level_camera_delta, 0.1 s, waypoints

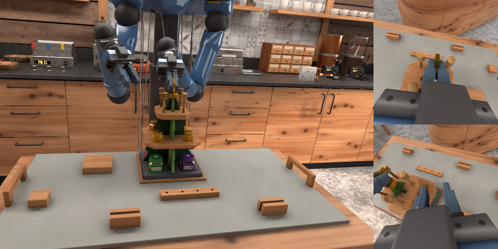R -171 198 929, 53 62 -58, -73 0 -68, 31. L -30 215 972, 19 53 -83, -98 0 -22, 8. Base. Camera 541, 3 34 94, 100 -8 0

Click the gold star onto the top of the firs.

R501501499500499501500 L500509500501500500492 B500500500
